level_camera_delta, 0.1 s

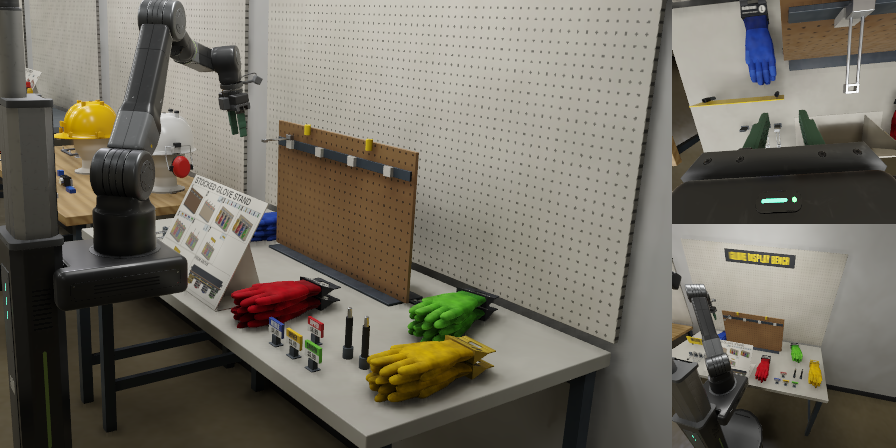R -286 339 2381, 15 98 10, 58 0 -81, 42. Base. Camera 718, 1 25 97, 100 -4 0

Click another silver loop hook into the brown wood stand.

R453530507500500499500 B500500500
